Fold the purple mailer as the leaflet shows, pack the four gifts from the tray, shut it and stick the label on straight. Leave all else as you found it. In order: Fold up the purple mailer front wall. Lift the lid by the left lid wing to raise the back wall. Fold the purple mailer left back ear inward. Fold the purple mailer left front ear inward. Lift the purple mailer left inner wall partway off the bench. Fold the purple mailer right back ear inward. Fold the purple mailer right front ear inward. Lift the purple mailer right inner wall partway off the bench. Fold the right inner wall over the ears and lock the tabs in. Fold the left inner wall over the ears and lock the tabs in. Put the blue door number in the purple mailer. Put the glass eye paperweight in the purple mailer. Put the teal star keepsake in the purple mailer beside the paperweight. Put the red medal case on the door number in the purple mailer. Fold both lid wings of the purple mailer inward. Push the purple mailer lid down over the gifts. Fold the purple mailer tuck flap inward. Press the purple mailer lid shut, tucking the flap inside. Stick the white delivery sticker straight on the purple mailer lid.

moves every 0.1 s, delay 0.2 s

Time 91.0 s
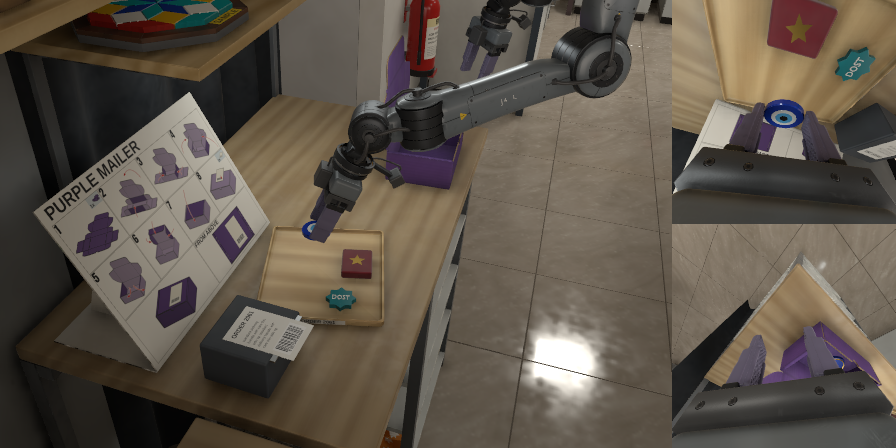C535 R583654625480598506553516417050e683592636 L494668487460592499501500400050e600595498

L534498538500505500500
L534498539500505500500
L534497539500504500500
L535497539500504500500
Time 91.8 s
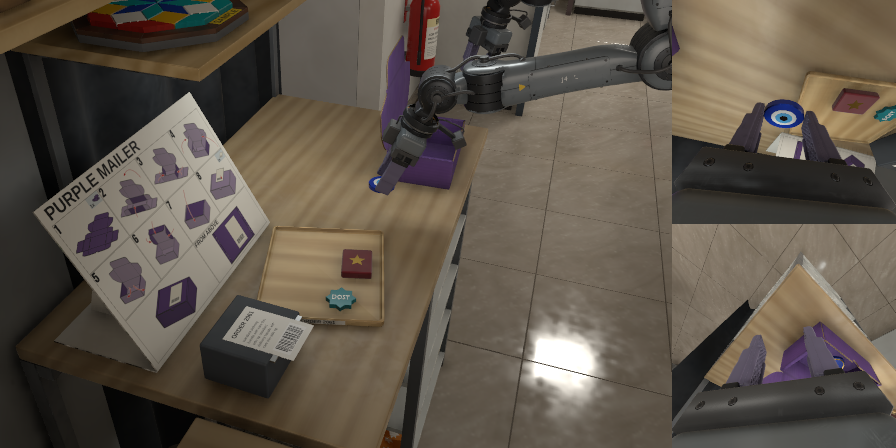C535 R583654625480598506553516417050e683592636 L525666522460592505488500401050e632593503

L529498542500504500500
L523498545500504500500
L518500548500503500500
L513500550500503500500
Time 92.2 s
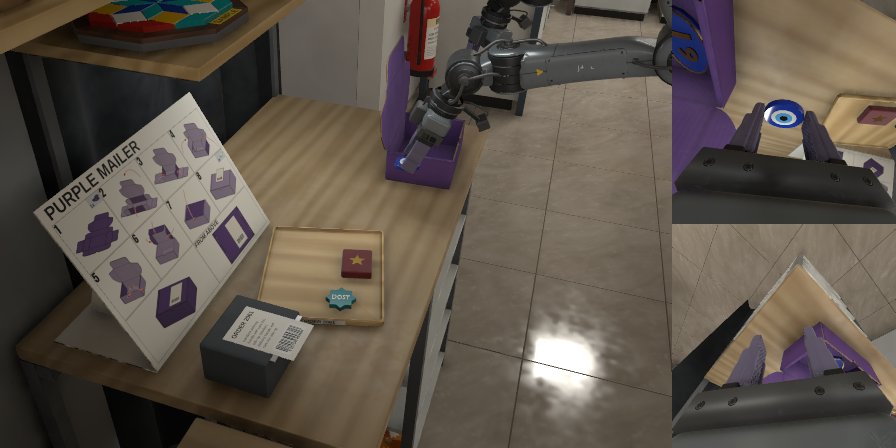C535 R583654625480598506553516417050e683592636 L539665543460591507481500402050e639590501

L508500551
L506501552500502499500
L506500553501503499500
L506500551501503500500
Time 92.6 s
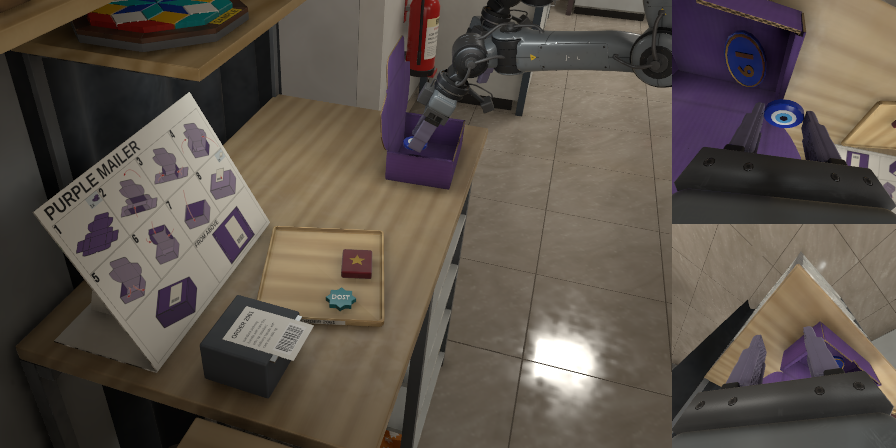C535 R583654625480598506553516417050e683592636 L544665566461592509478500403050e632593509

L507501551500502500500
L507502551500502500500
L506506549500502500500e475501523
L504523533e474502512
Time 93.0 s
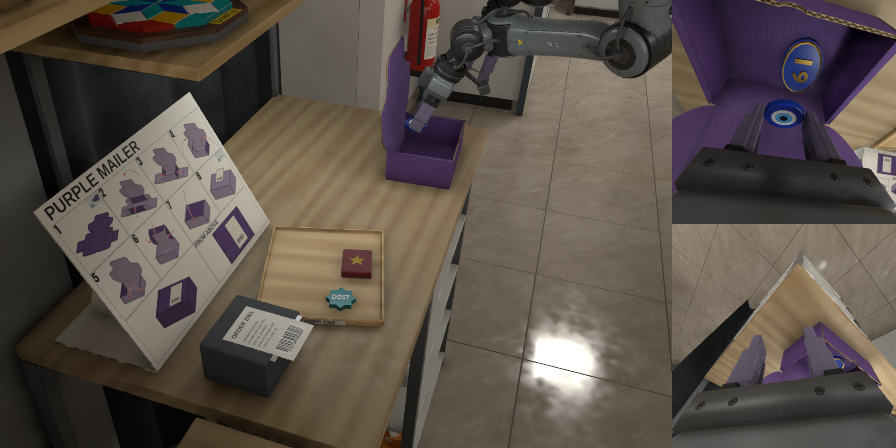C535 R583654626480598507553516417050e683592636 L546665589461592511474500403050e625594523

L501540513500501500500e482501507
L502542503e487501503
L501536500e490500504
L500528499
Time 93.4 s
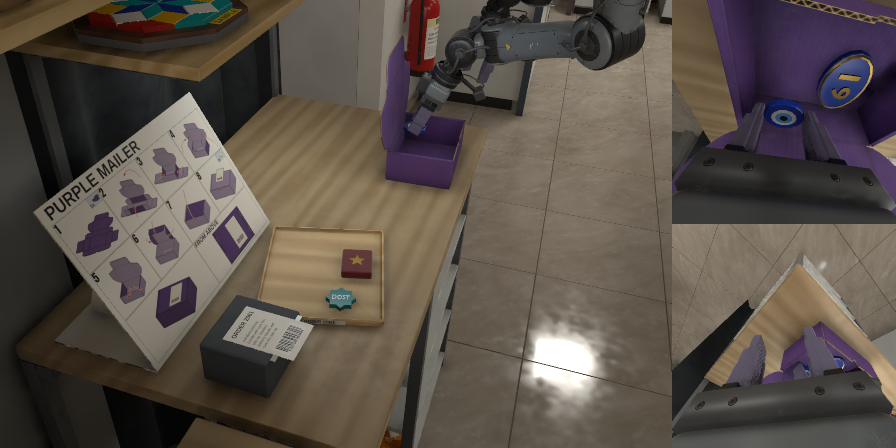C535 R583654625480598507553516417050e683592636 L547677598461592510473499404050e617594527

L500520500
L500510500
L500503499
hold
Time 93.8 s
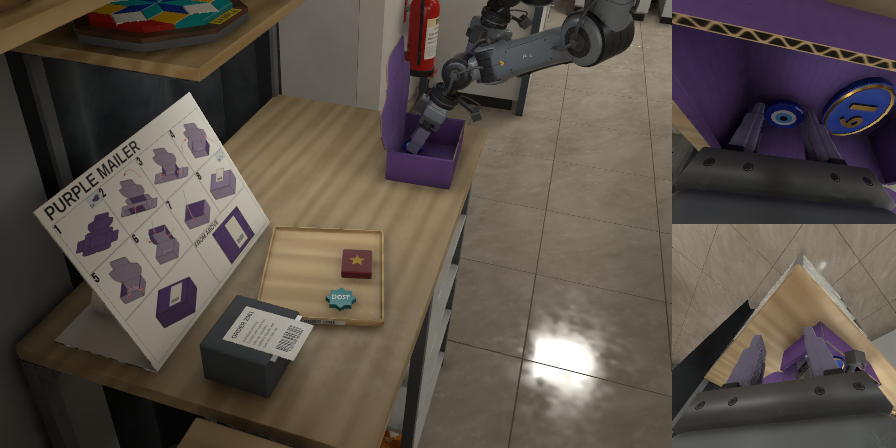C535 R583654625480598506553516417050e683592636 L547688598461592511472500404050e613594530

hold
L500500499500500500511
hold
hold
hold
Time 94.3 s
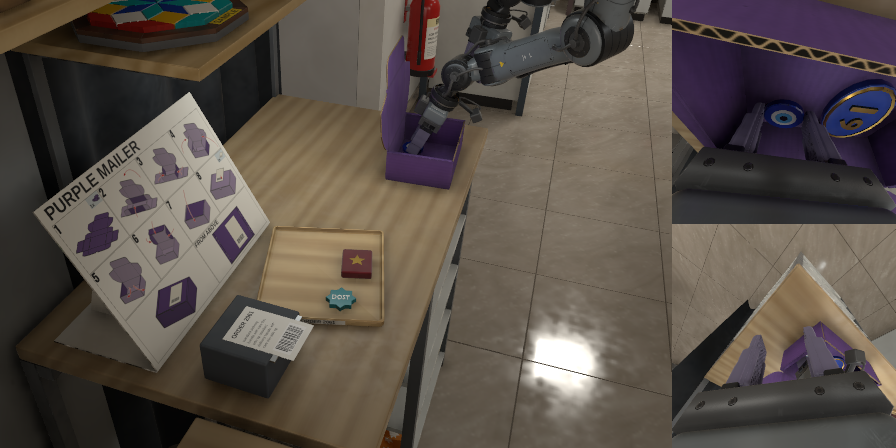C535 R583654625480598506553516417050e683592636 L547689598461592511472500404050e613594530

hold
hold
L500498500
L500480500
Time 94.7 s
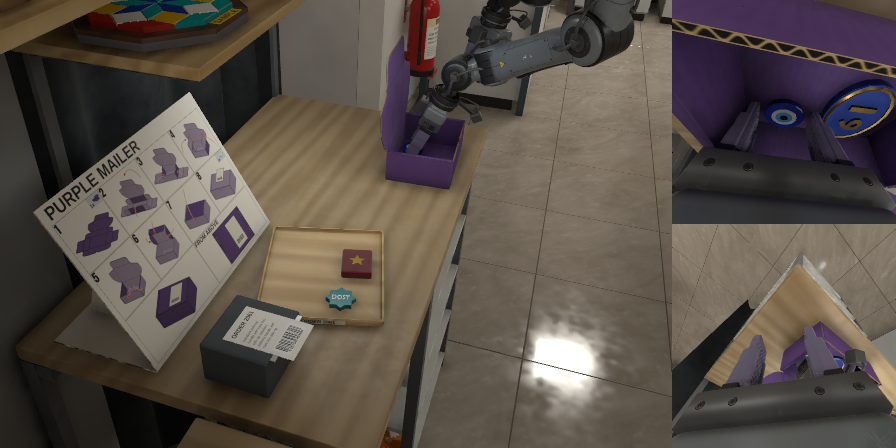C535 R583654625480598506553516417050e683592636 L547689598461592511472500404061e613594530

L500458500500500500512
L500450497500499500500
L499452492500498500500
L496468475500495500500
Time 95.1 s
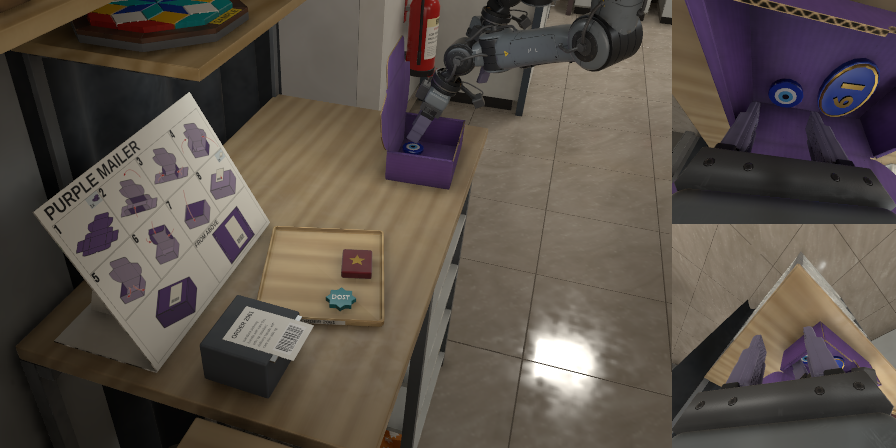C535 R583654625480598506553516417050e683592636 L547674597461591511473500404061e616595524

L494487456500491499500
L492498446499489499500
L492500446500489500500e510499468
L492499447500489500500
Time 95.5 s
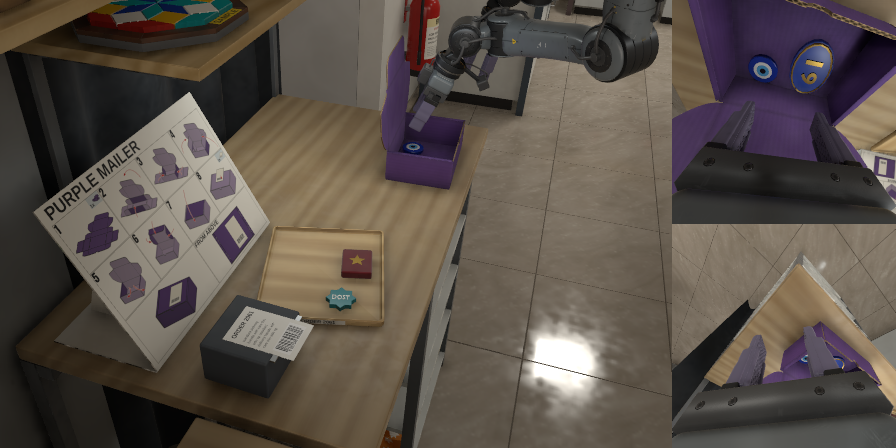C535 R583654625480598506553516417050e683592636 L546665584461592508482501402073e618596516

L493499446500490500500
L493500447500489500500
L492500446500489500500
L490500447500489499500
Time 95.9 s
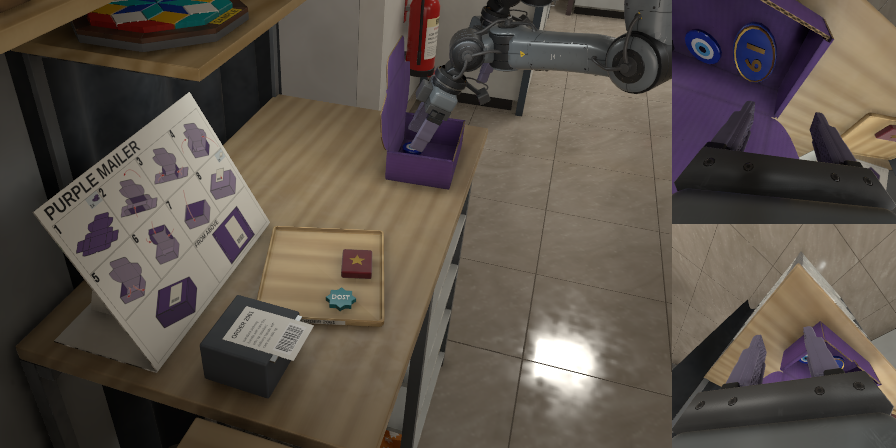C535 R583654625480598506553516417050e683592636 L542665560461592501498501400073e624594503

L489501447500489499500
L487502449500488500500
L484503449500486500500
L480504450500485500500
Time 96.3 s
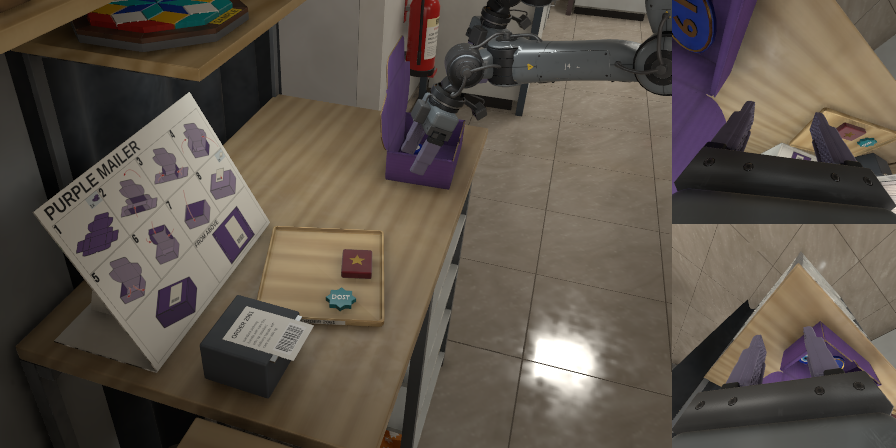C535 R583654625480598506553516417050e683592636 L538665536462592495516501401073e631592496

L478504452500484499500
L477505453500484499500
L475505453500484500500
L475505453500483500500
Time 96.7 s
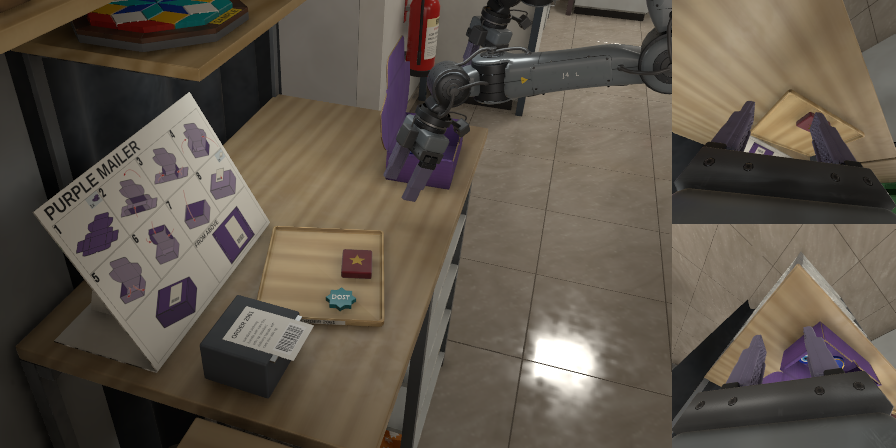C535 R583654625480598506553516417050e683592636 L529667514465593486539501408073e632592498

L476505453500483499500
L476505453500484499500
L476505453500484499500
L475505453500484500500
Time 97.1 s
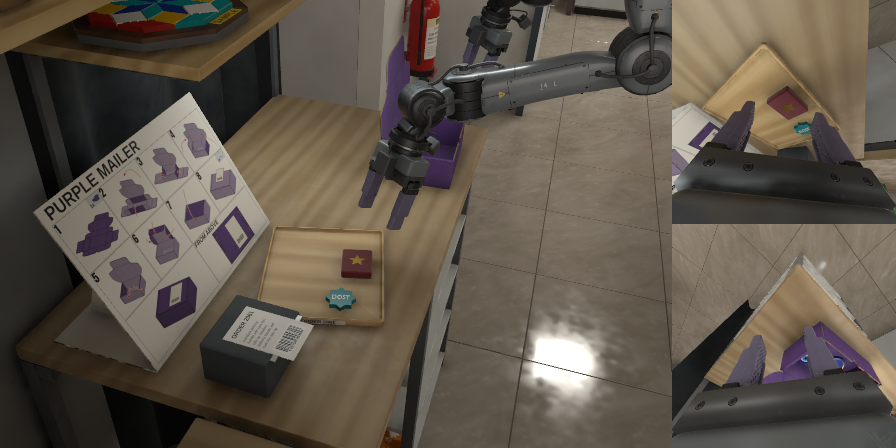C535 R583654626480598506553516417050e683592636 L519669493471593479561501421073e623595502

L475505453500484500500
L476505453500484499500
L477504455500484499500
L486502472500490500500
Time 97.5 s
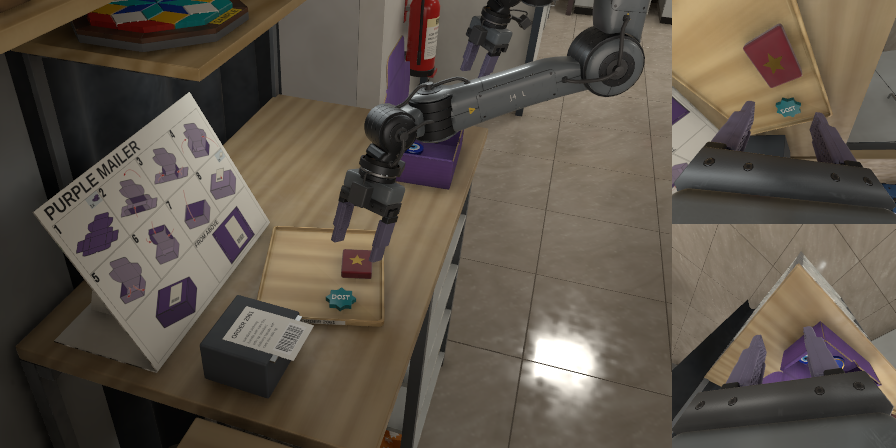C535 R583654626480598506553516417050e683592636 L508672471478594473579501438073e607596502

L496500491
hold
L500500501499500500500
hold
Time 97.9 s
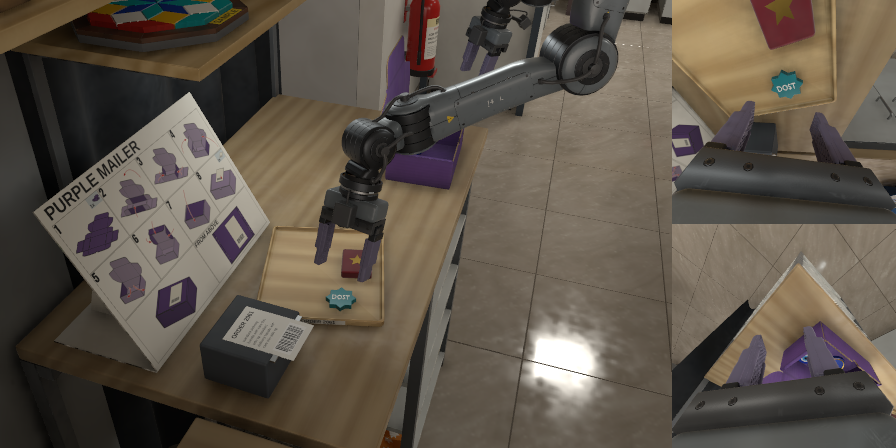C535 R583654626480598506553516417050e683592636 L503673461482594470586501448073e596594500

hold
L500520499
L499538497
L499536499
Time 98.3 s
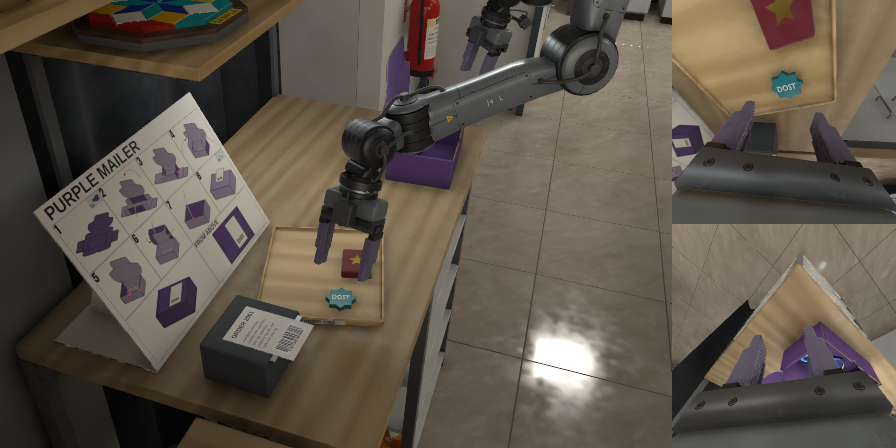C535 R583654625480598506553516417050e683592636 L503674461481593470586500448073e596594500

L499525500
L500514500
hold
hold
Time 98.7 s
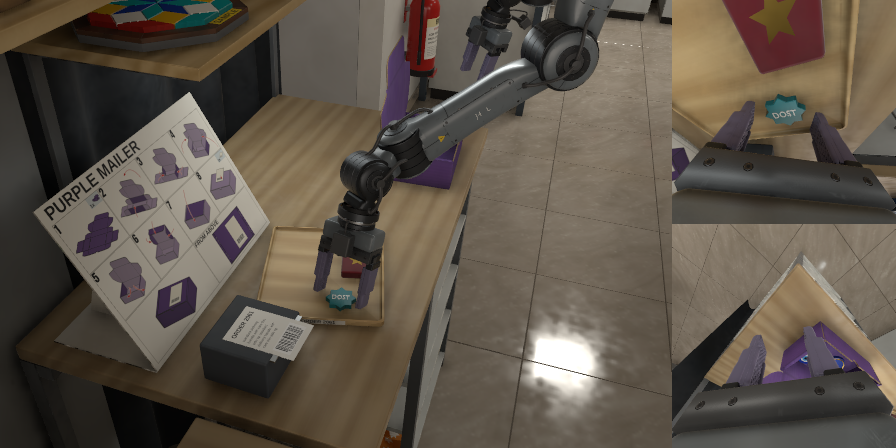C535 R583654625480598506553516417050e683592636 L503688461482594470586500448073e588593500

L500500501500500500495
L500500501
hold
hold
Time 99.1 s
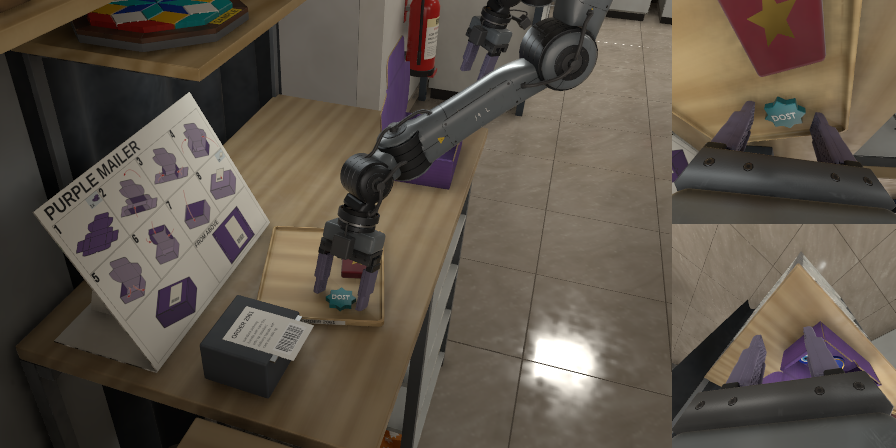C535 R583654625480598506553516417050e683592636 L503688461482593470586500448073e587593500

hold
L501500500500500500495
hold
L500500500500500500495
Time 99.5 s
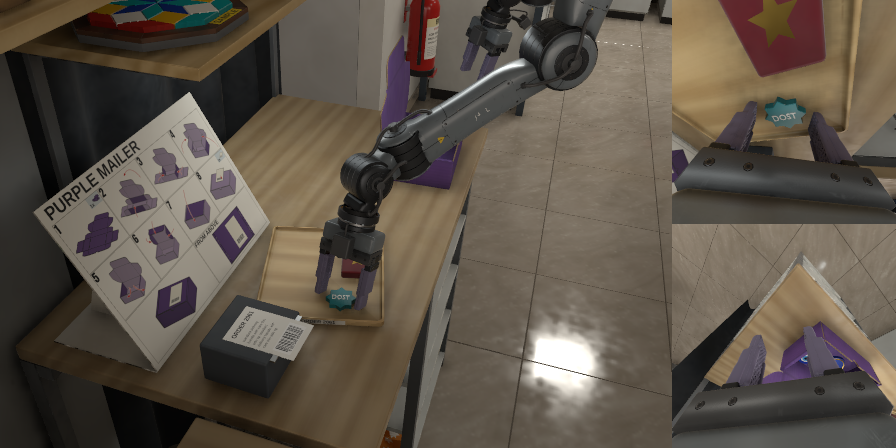C535 R583654625480598506553516417050e683592636 L503688461482593470586500448063e587593501

hold
L499500500500500500495
L500500500
L500500500500500500495
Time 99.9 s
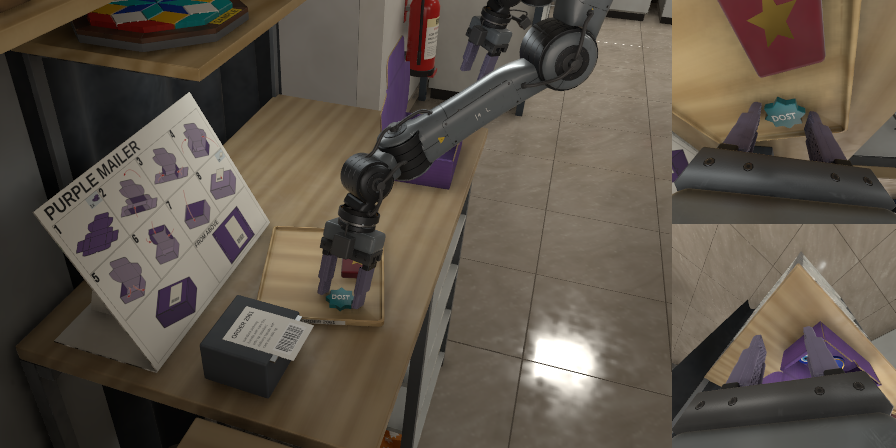C535 R583654625480598506553516417050e683592636 L503688461482593470586500448053e588593501

hold
L500500500500500500495
hold
hold
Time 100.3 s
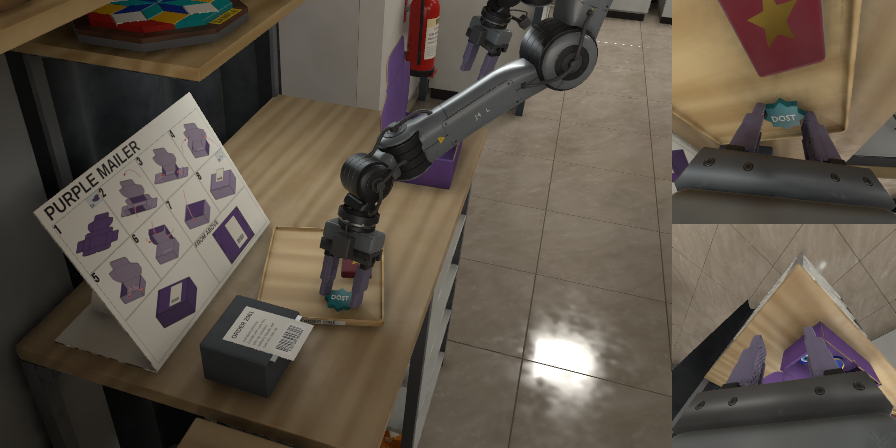C535 R583654625480598506553516417050e683592636 L503688461482593470586500448049e588593501

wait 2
L500478500
L501457502500501500500e526505495
L507456512500505500500
L513466524500509500500
L519480536500513500500
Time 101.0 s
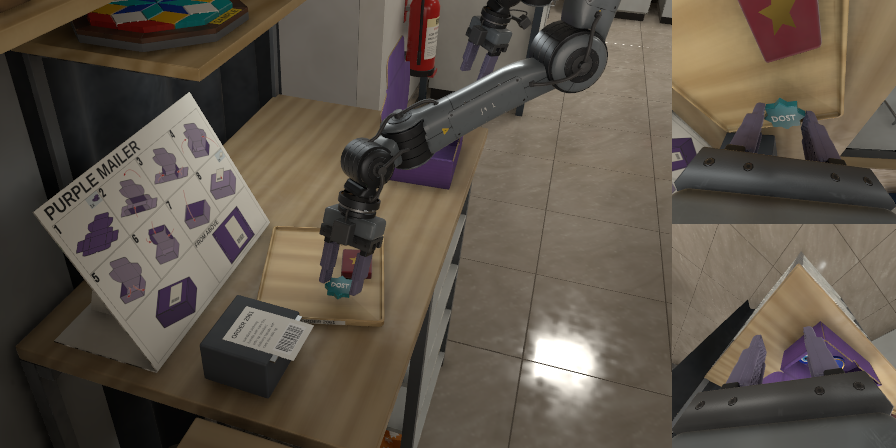C535 R583654626480598506553516417050e683592636 L503679461481593470585500448049e593594500

L522491543500517500500
L523496546500518500500
L523497546500518500500
L523497546500518500500
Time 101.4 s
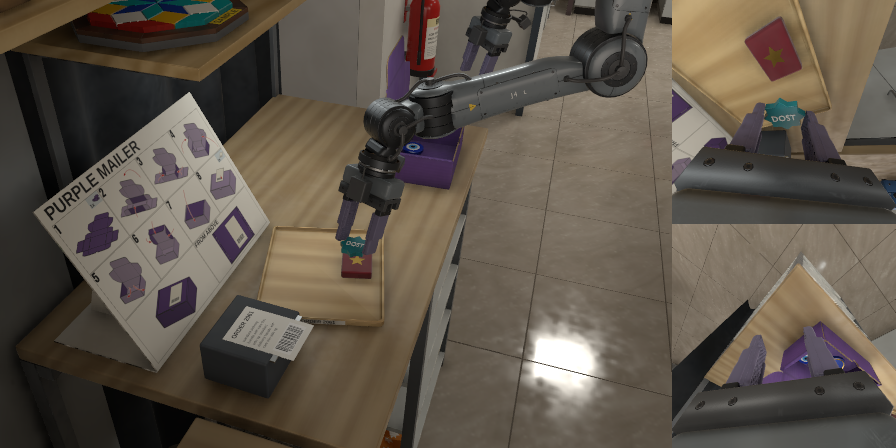C535 R583654625480598506553516417050e683592636 L511668478475593475571500430049e614595501

L523498546500517500500
L523498545500517501500
L523497545501518501500
L524497546501518500500
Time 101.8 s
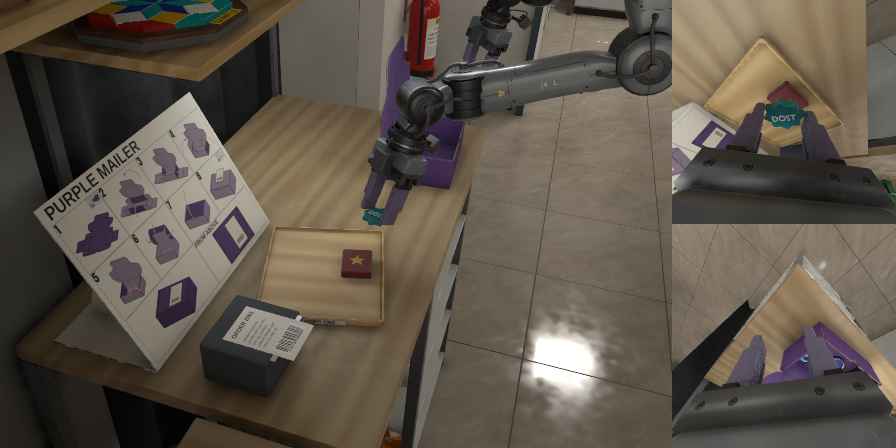C535 R583654625480598506553516417050e683592636 L521667499468593482550500413049e627593500

L523497546500517500500e514495488
L523497546500517500500e509496486
L523497546500517500500
L522498547500516500500
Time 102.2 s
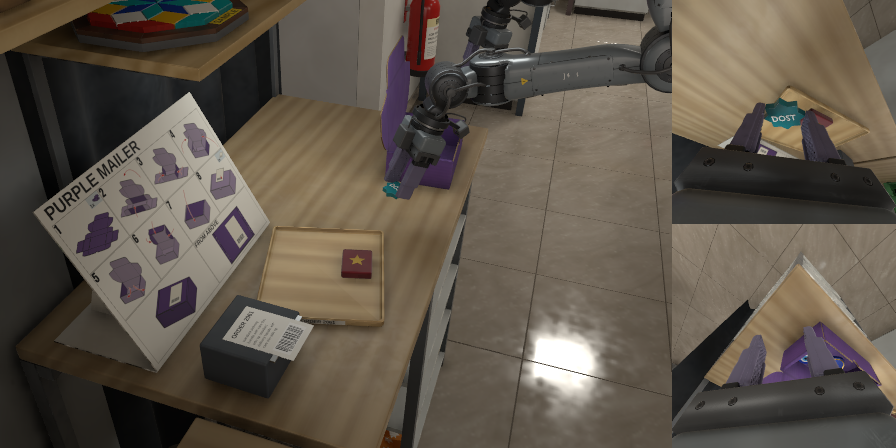C535 R583654626480598506553516417050e683592636 L531666517464593490528501404049e633592497

L521499547500514500500
L519500547500511500500
L519500547500508500500
L518500548500507500500
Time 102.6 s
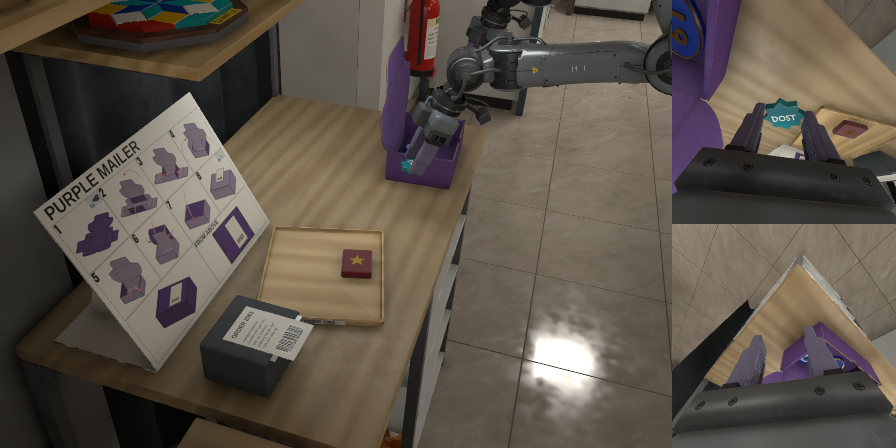C535 R583654625480598506553516417050e683592636 L541665541463593500502500400049e632591494

L518501548500508500500
L518501548500508500500
L518500548500507500500
L517500548500507499500
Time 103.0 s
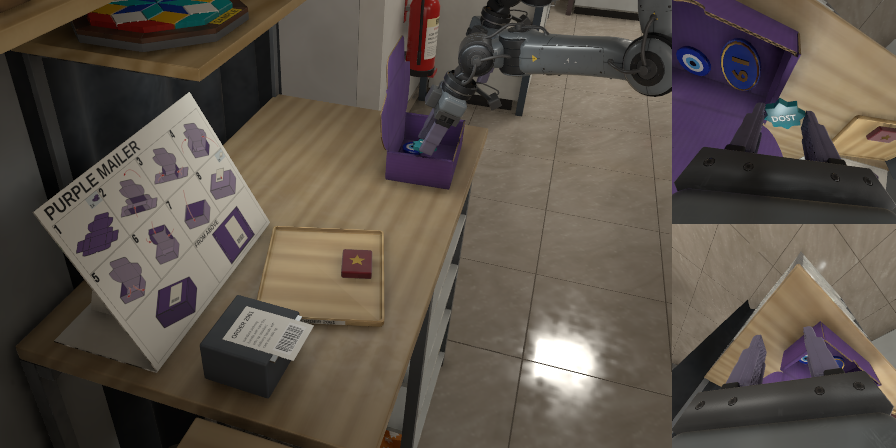C535 R583654625480598507553516417050e683592636 L548665559463593503491500400049e628593498

L518501548500508499500
L518504547500508500500
L516509543500507500500
L510525528500505499500
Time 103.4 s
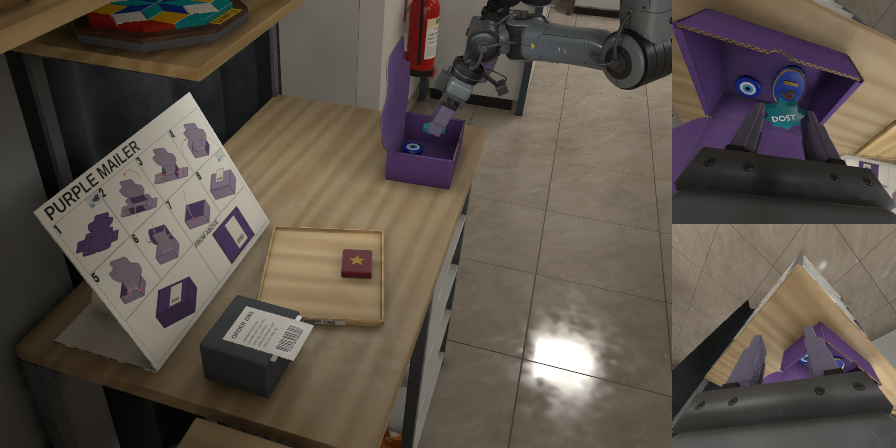C535 R583654625480598507553516417050e683592636 L556665581464593508480500402049e623595509

L504540511
L502542501500500499500
L501534500
L500525500501500499500
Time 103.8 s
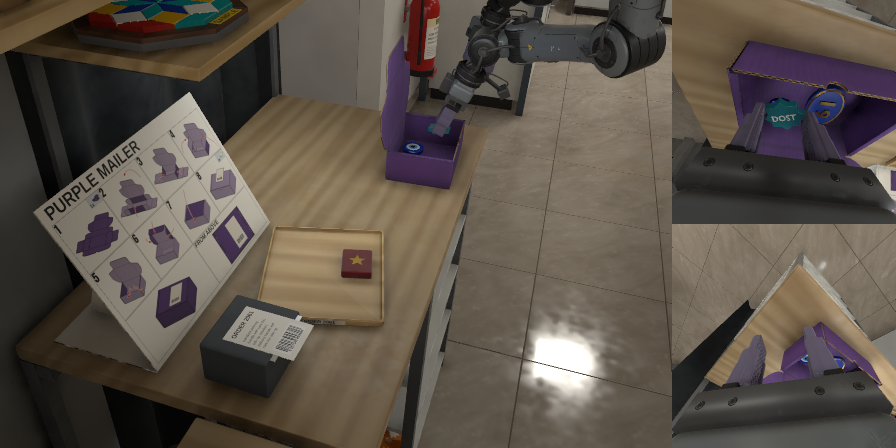C535 R583654626480598507553516417050e683592636 L561676594465593509472499404049e622595520

L500518499
L500510498
hold
L500500500
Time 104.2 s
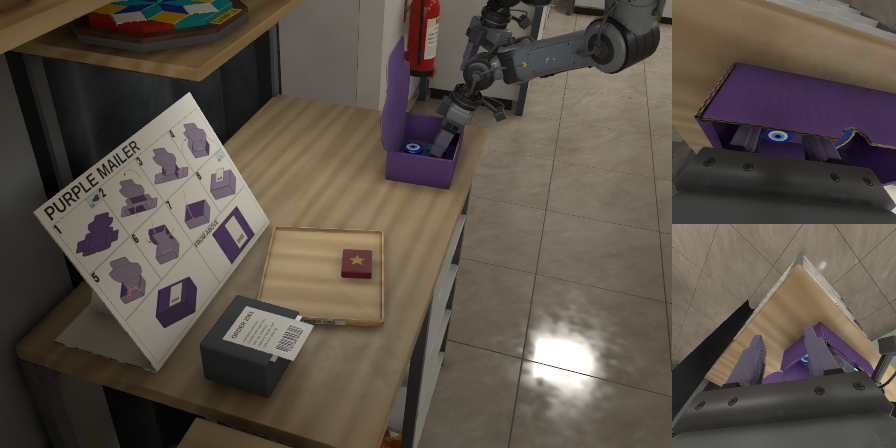C535 R583654625480598506553516417050e683592636 L561688594466594510473500404049e621594524

hold
L500500500500500500511
hold
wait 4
L500496500
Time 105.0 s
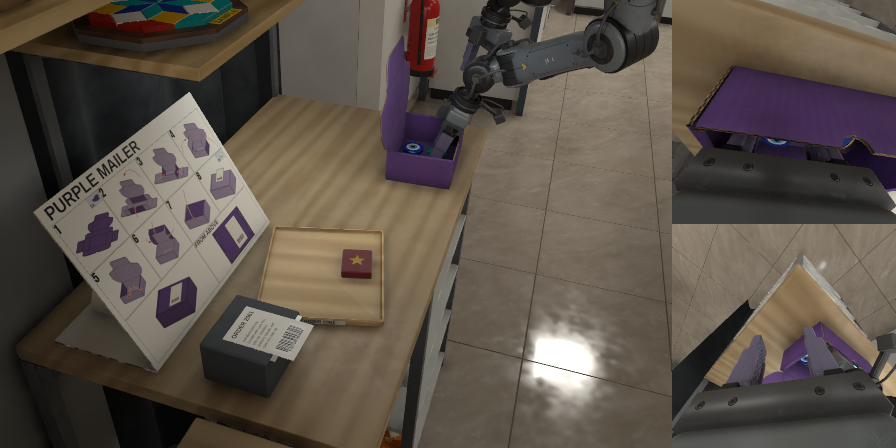C535 R583654625480598506553516417050e683592636 L561689594466594510473500404060e621594524

L500477500
L499457499500500501531
L499450496
L496453490500499501500e496502480
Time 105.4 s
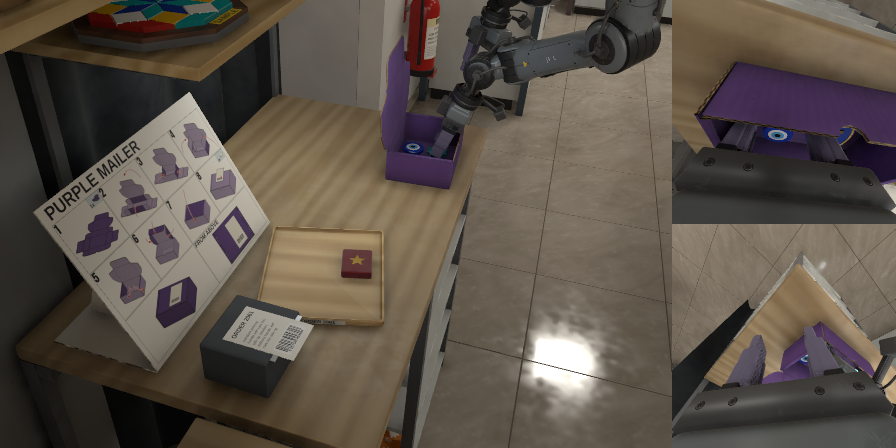C535 R583654626480598506553516417050e683592636 L561682594466593510473501404067e623595521

L490470474
L484489458499498500500
L482498450499498499500
L481499450500498499500
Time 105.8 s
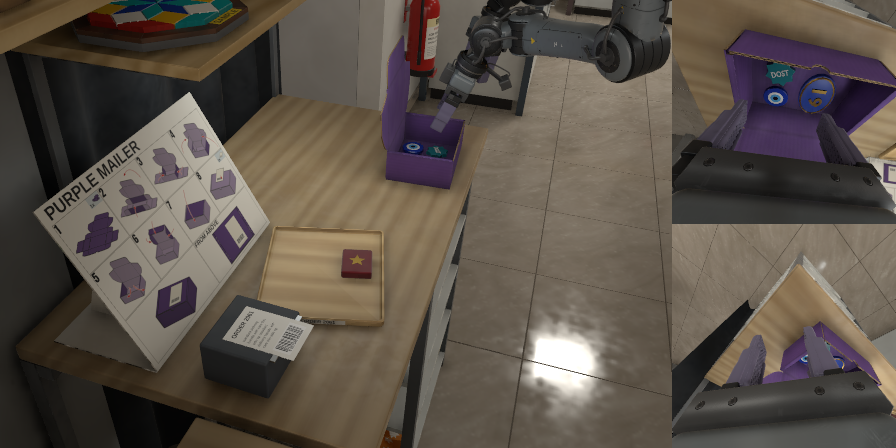C535 R583654626480598506553516417050e683592636 L559666588465593510473501404091e623595513

L481500450500498499500
L481500450500498499500
L480500450500498500500
L480500450500498500500
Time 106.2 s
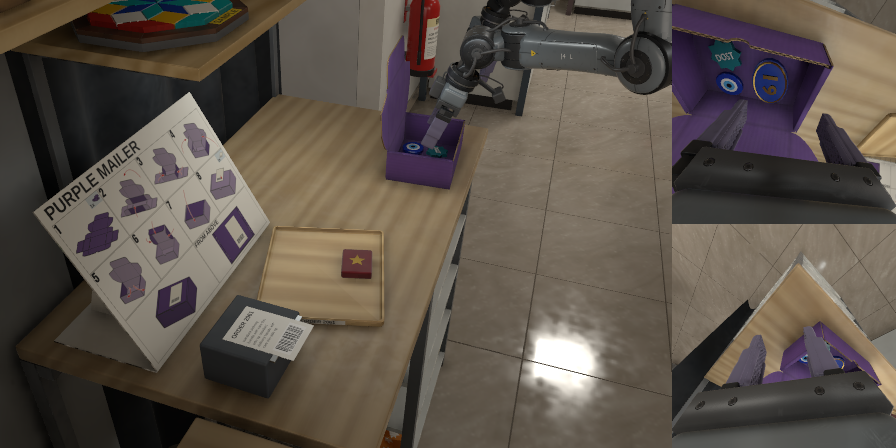C535 R583654625480598506553516417050e683592636 L550665563466594509477501403091e629593497

L479501452500498499500
L478503453500497499500
L477504453499497499500
L476505453499497498500
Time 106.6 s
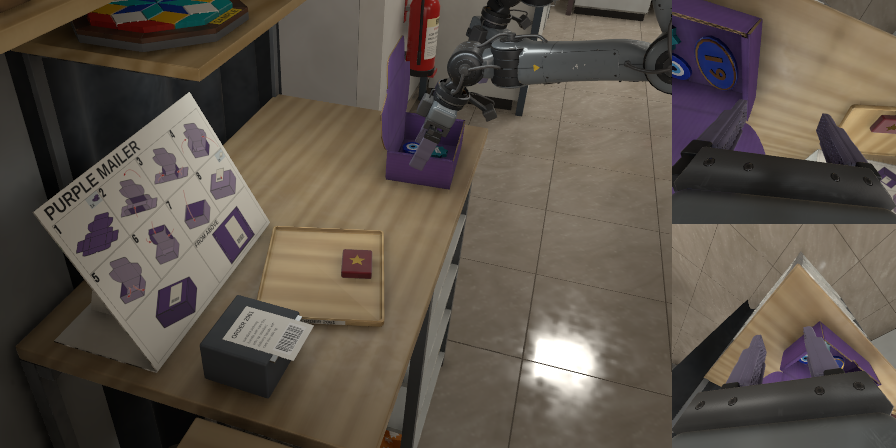C535 R583654625480598506553516417050e683592636 L541665541467594508480501402091e636591496

L474506454500496498500
L474507455500497498500
L474507454499497498500
L474506454499496498500
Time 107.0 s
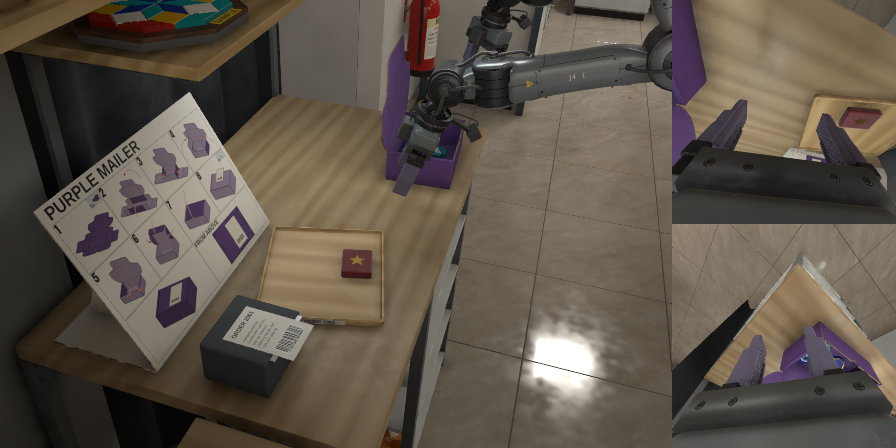C535 R583654625480598506553516417050e683592636 L531667523469595506484501401091e634592500

L474506454499496498500
L474507454499497498500
L473507454500497498500
L475506458500497498500
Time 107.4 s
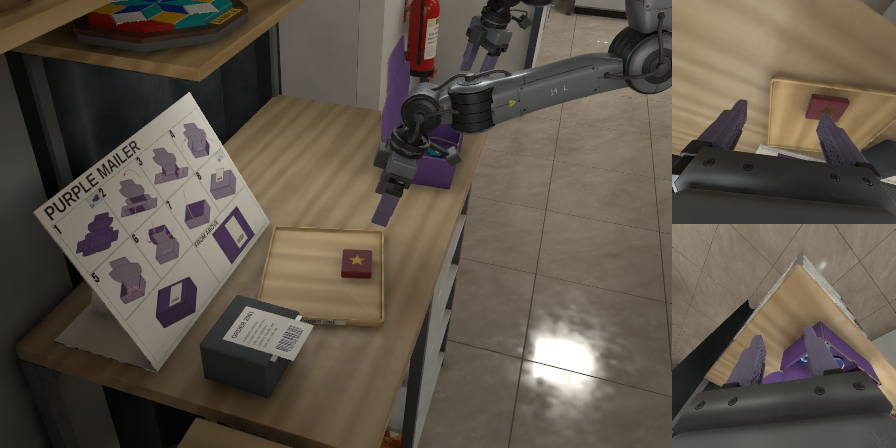C535 R583654626480598506553516417050e683592636 L520671502472596503490500401091e622595502

L485503475
L496501492
hold
hold
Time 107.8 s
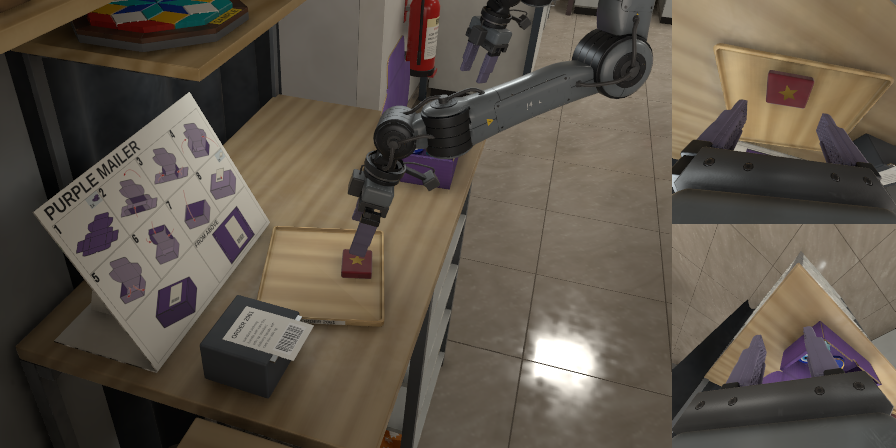C535 R583654625480598506553516417050e683592636 L510673485474597502493501400091e609595499

L499519499499497500500
L499538499500496500500
L500536500500498500500
L500525500
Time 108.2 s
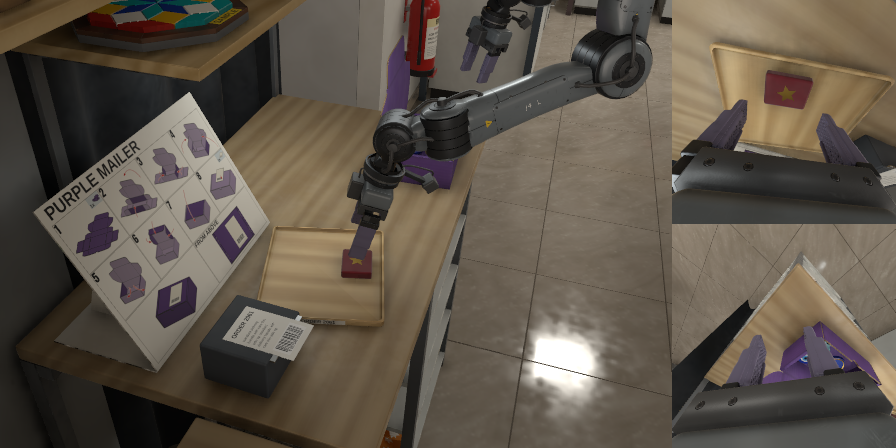C535 R583654625480598506553516417050e683592636 L510677485474597501495500400091e608595498

L500513500
hold
hold
L500500500500500500495
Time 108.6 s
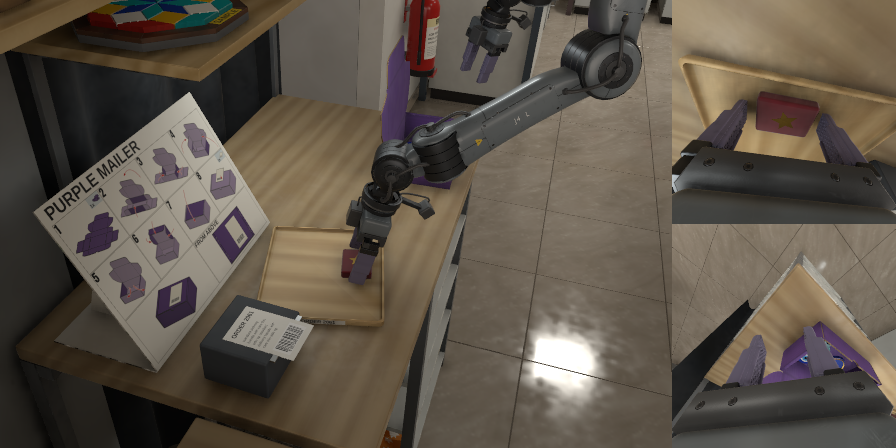C535 R583654625480598506553516417050e683592636 L510689485474597501497500400091e604595496

hold
hold
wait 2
L500500500500500500495
hold
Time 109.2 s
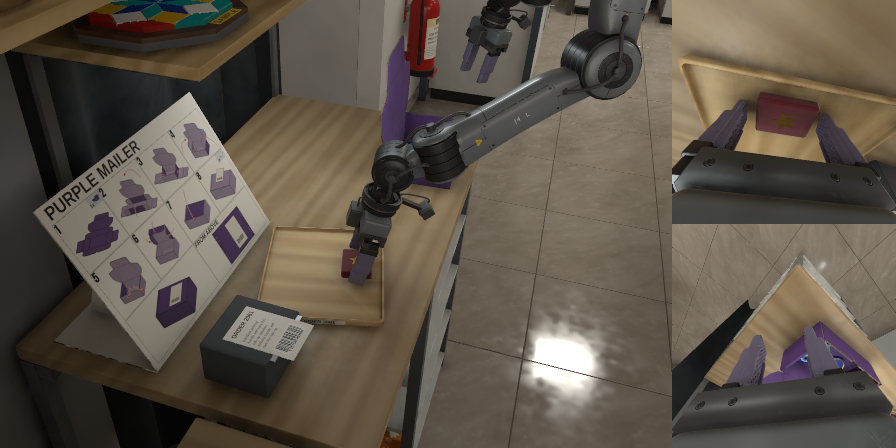C535 R583654625480598506553516417050e683592636 L510689485474597501497500400086e604595496

L500500500500500500495
hold
L500500500500500500495
hold
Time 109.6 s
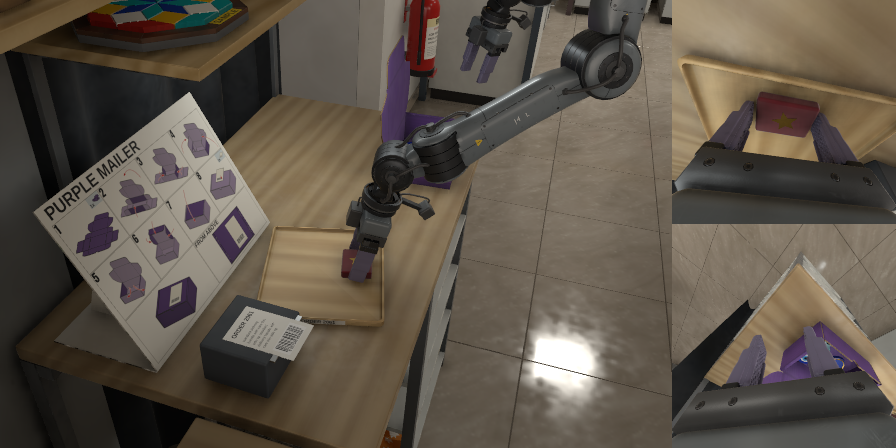C535 R583654625480598506553516417050e683592636 L510689485474597501497500400076e604595496

L500500500500500500495
hold
hold
hold
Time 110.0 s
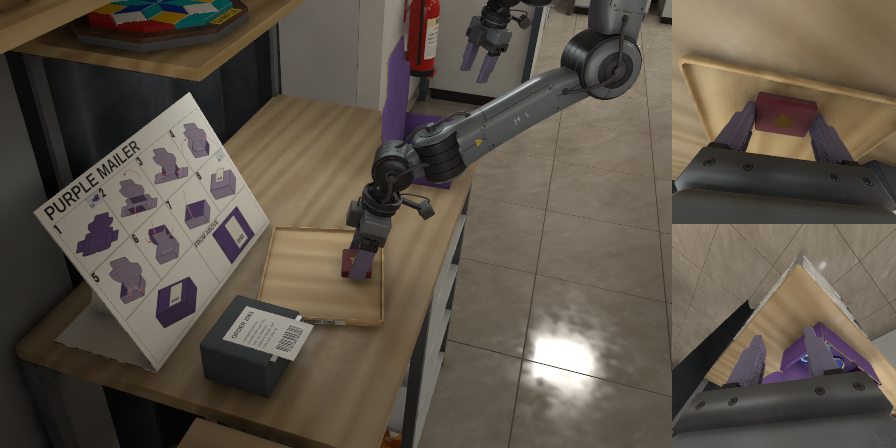C535 R583654625480598506553516417050e683592636 L510689485474597501497500400070e604595496

L500500500500500500495
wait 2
L500479501
L501458503
L507455512500501501500
L514464523501502501500
L521478535501503502500
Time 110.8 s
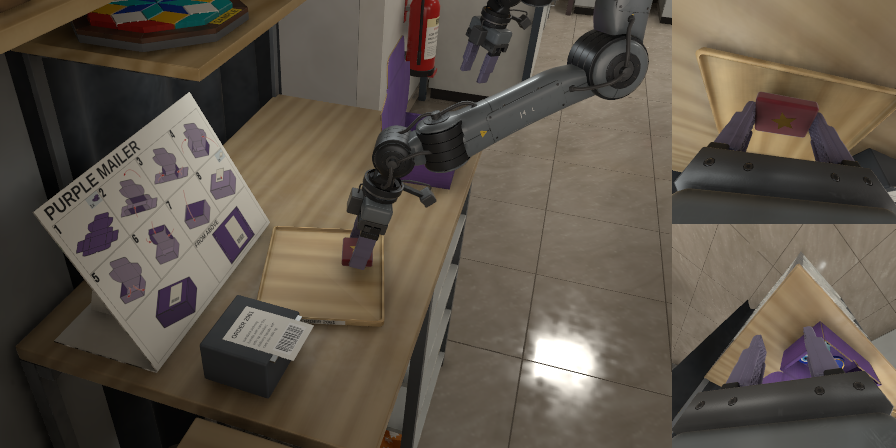C535 R583654625480598506553516417050e683592636 L510679486474597501497500400070e608595498

L523489541500504503500
L525495544500504503500
L525496544501504503500
L525496544501504503500
